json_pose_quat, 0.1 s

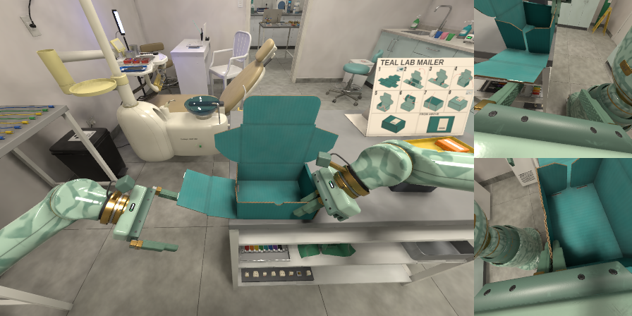R 417 -155 898, -2 62 -79, 100 0 -2, 3. L 392 145 886, 4 -86 -51, -99 2 -10, 107. Base. Head 0 43. Camera 185 0 1293, 73 0 -68, 0 -100 0
{"right": {"position": [0.417, -0.155, 0.898], "rotation": [0.238, -0.673, -0.664, -0.223], "gripper": 0.003}, "left": {"position": [0.392, 0.145, 0.886], "rotation": [0.322, 0.591, -0.636, 0.378], "gripper": 0.107}, "base": [0.000, 0.000, 0.000], "head": [0.002, 0.751]}

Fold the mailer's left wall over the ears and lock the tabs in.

{"right": {"position": [0.416, -0.154, 0.896], "rotation": [0.242, -0.673, -0.664, -0.220], "gripper": 0.000}, "left": {"position": [0.415, 0.121, 0.910], "rotation": [0.293, 0.540, -0.653, 0.443], "gripper": 0.108}}
